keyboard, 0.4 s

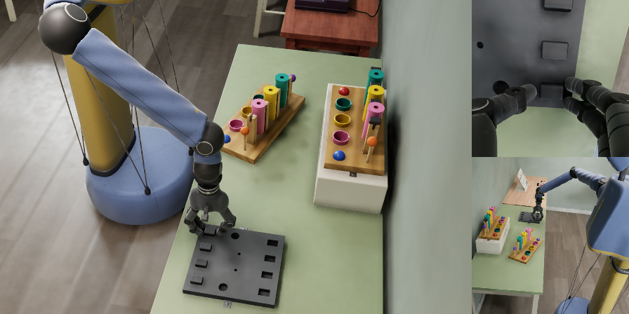R -68 1313 1023, 0 100 0, -98 0 18, 38, tips 0 -31 176, 15 29 178, -15 29 178. Base. Camera 1353, 0 70 71, 100 -1 0

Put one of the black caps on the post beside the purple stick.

> x8 thumb 0 5 -1 index 0 -3 -1 middle 0 -3 -1
